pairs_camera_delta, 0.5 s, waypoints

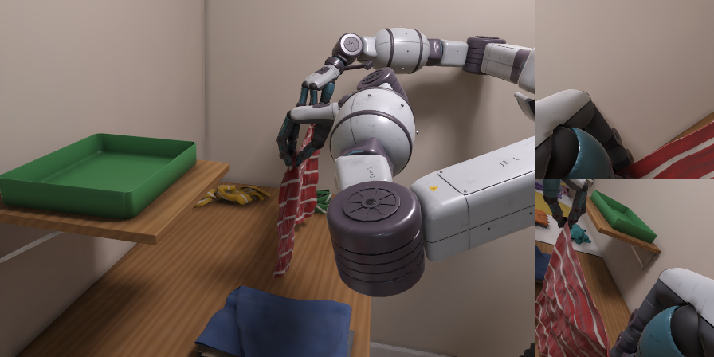R 136 -183 1415, -17 96 22, -77 1 -64, 0, tips 18 48 153, 29 59 154, 6 59 153. L 59 -50 1083, -36 83 43, 88 46 -14, 0, tips 20 -47 153, 30 -62 155, 6 -61 154. Base. Camera 669, 4 -94 -33

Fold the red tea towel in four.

R: position x=+2 y=+8 z=+1 rotation rx=+0.3 ry=-3.1 rz=-0.9 thumb thumb_x=+5 thumb_y=+14 thumb_z=-5 index index_x=+0 index_y=-8 index_z=-3 middle middle_x=+0 middle_y=-3 middle_z=-1 | L: position x=+1 y=-2 z=-2 rotation rx=-1.4 ry=+0.8 rz=+0.0 thumb thumb_x=+3 thumb_y=-16 thumb_z=-5 index index_x=-1 index_y=+11 index_z=-5 middle middle_x=+0 middle_y=+5 middle_z=-3 | base forward=+0 left=+0 turn_left=+0.0
